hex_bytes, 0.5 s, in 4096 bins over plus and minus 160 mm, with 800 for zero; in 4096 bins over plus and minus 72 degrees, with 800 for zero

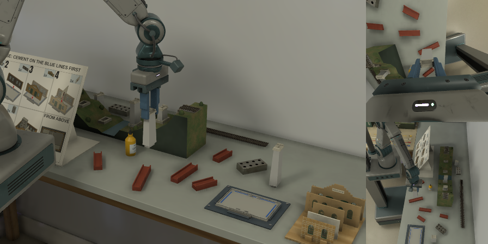R -77 579 1399, 0 100 -1, -51 -1 -86, 33. Camera 788, 1 40 92, 100 -2 0

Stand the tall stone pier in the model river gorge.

24340075D800800800C07
